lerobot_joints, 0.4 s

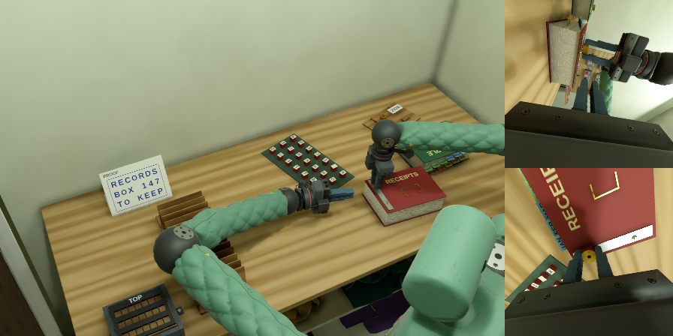R joints 94 86 -92 129 -90 91 165, 548 -474 91, 0 0 -100, -84 54 0, 23. L joints 94 6 -116 94 32 44 -38, 569 -362 103, -56 -83 0, 1 0 100, 7. Torso joints 546. Base. Camera -101 680 1388, 52 -49 -70, -68 -73 -1
{"right_j1.pos": 93.6, "right_j2.pos": 85.7, "right_j3.pos": -92.4, "right_j4.pos": 128.5, "right_j5.pos": -89.7, "right_j6.pos": 90.9, "right_j7.pos": 165.4, "right_grip.pos": 21, "left_j1.pos": 94.4, "left_j2.pos": 5.8, "left_j3.pos": -115.6, "left_j4.pos": 93.7, "left_j5.pos": 32.2, "left_j6.pos": 44.5, "left_j7.pos": -38.0, "left_grip.pos": 6, "t1.pos": 546.0, "forward.pos": 0.0, "left.pos": 0.0, "turn_left.pos": 0.0}

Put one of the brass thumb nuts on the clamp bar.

{"right_j1.pos": 93.6, "right_j2.pos": 85.7, "right_j3.pos": -92.3, "right_j4.pos": 128.6, "right_j5.pos": -89.7, "right_j6.pos": 90.6, "right_j7.pos": 165.1, "right_grip.pos": 34, "left_j1.pos": 94.4, "left_j2.pos": 5.8, "left_j3.pos": -115.6, "left_j4.pos": 93.7, "left_j5.pos": 32.2, "left_j6.pos": 44.5, "left_j7.pos": -38.0, "left_grip.pos": 8, "t1.pos": 546.1, "forward.pos": 0.0, "left.pos": 0.0, "turn_left.pos": 0.0}
